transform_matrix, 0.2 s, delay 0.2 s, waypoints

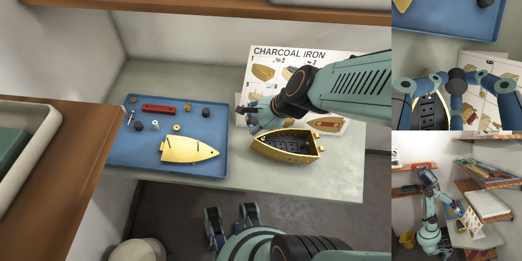R 340 -26 134, 37 5 -93, 77 -58 28, 28, tips 0 -21 146, 18 10 146, -20 11 146. Base. Head -7 59. Camera 48 202 597, 51 -6 -86, -11 -99 0
matrix: 0.524 0.766 0.372 0.340 0.813 -0.580 0.052 -0.026 0.256 0.275 -0.927 0.134; gripper: 0.028; thumb: 0.000 -0.021 0.146; index: 0.018 0.010 0.146; middle: -0.020 0.011 0.146
base: 0.000 0.000 0.000
head: -0.114 1.029

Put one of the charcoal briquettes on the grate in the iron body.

matrix: 0.084 0.995 0.052 0.301 0.950 -0.096 0.298 -0.107 0.301 0.024 -0.953 0.119; gripper: 0.013; thumb: 0.000 -0.014 0.143; index: 0.008 0.004 0.142; middle: -0.010 0.006 0.142
base: 0.000 0.000 0.001
